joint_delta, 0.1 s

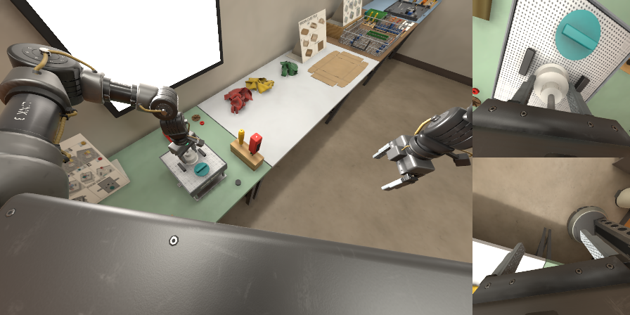R joints 115 64 -123 118 -76 4 -125, 419 -440 1127, 0 0 -100, -100 6 0, 110. L joints 91 37 -122 108 -60 -9 -134, 462 277 988, 0 0 -100, -92 40 0, 60. Torso joints 920. Base. Camera 117 9 1600, 51 8 -86, 15 -99 0

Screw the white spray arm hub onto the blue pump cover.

R500499500499500500500500 L499498498497503500480515
